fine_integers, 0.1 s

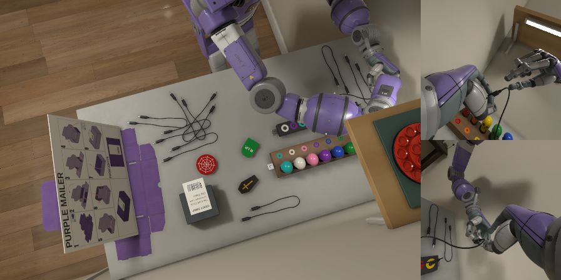R 535 137 273, 11 55 -83, -56 72 41, 12, tips 15 28 124, 15 66 126, 7 44 74, -10 40 66. L 538 160 215, 55 -80 -24, -82 -47 -32, 0, tips 18 -35 107, 19 -56 108, 7 -45 63, -10 -43 55. Base. Camera 522 -535 1181, -19 14 -97, 58 81 1
53511,13738,27297,-7796,26553,7557,1212,1535,2780,12429,1544,6607,12567,654,4376,7377,-1017,4002,6605,53765,16032,21481,17636,-13391,16392,4,1774,-3544,10663,1873,-5554,10755,666,-4542,6313,-1010,-4280,5543,0,0,0

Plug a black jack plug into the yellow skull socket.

53603,14152,26465,-7437,26989,7922,1185,1511,2711,12429,1537,6583,12565,652,4303,7368,-1038,4069,6658,53767,16041,21472,17635,-13393,16393,0,1839,-4411,10209,2064,-4575,10097,666,-4497,6351,-1011,-4283,5536,-14,-14,-1
